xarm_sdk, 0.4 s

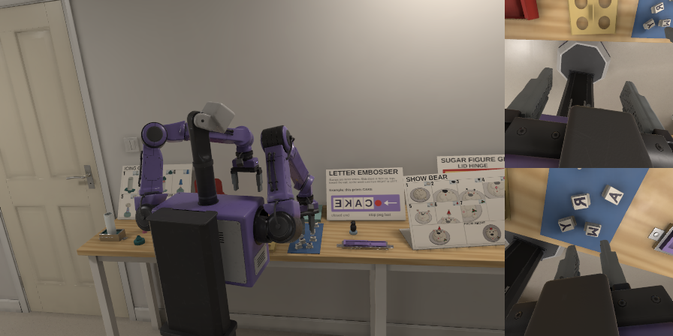R 464 -206 90, -1 -1 -100, 64 -77 0, 31. L 384 7 296, 0 0 -100, 0 -100 0, 94. Base. Camera -1015 -634 837, 88 38 -29, 37 -92 -9
right.set_servo_cartesian([464.5, -205.9, 90.3, 180.0, 0.6, 39.6])
right.set_gripper_position(280)
left.set_servo_cartesian([384.5, 7.1, 296.4, 180.0, 0.0, 0.0])
left.set_gripper_position(850)
base.move(0.0, 0.0, 0.0)

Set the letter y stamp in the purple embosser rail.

right.set_servo_cartesian([461.0, -165.9, 44.4, 180.4, 0.3, 44.6])
left.set_servo_cartesian([384.5, 7.0, 296.1, 180.0, 0.0, 0.0])
base.move(0.1, 0.0, 0.0)
